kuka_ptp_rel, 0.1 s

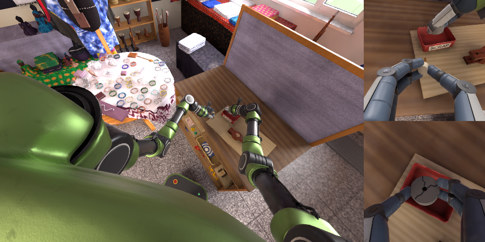R joints -5 31 53 47 -65 63, 746 -83 79, 50 8 -86, 14 -99 -1, 40, tips 0 -28 144, 12 29 146, -12 29 146. L joints 0 17 71 62 -87 24, 651 45 104, 59 -53 -61, -67 -74 0, 4, tips 0 12 143, 12 -9 146, -12 -9 146. Torso joints 762. Base. Camera 95 29 890, 44 21 -87, 43 -90 0

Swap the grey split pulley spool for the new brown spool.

R: GRIP(24.8)
L: GRIP(0.0)
